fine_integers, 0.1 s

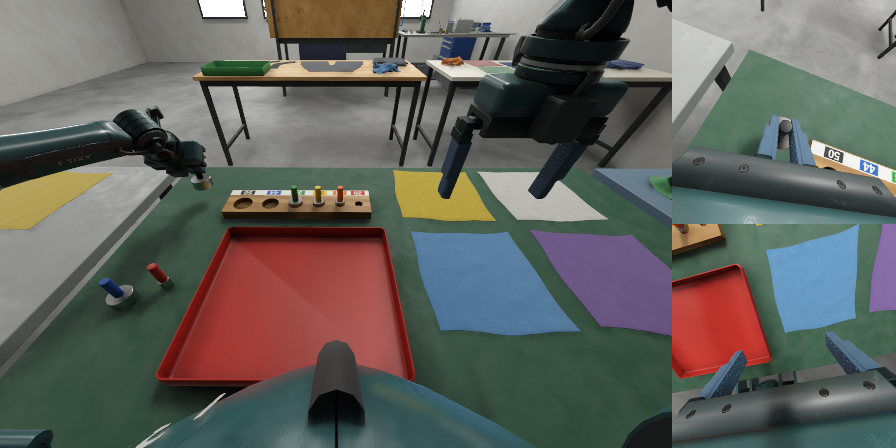R 365 -200 258, 0 0 -100, 0 -100 0, 110. L 674 375 106, 67 11 -73, 16 -99 0, 15. Base. Head 0 43. Camera 112 0 429, 73 0 -68, 0 -100 0
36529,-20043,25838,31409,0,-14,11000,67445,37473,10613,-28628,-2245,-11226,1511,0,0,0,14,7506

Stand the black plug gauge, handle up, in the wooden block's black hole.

36505,-20070,25836,31413,1,-3,11000,65846,33513,10813,-28848,-1503,-11313,893,-10,1,0,9,7504
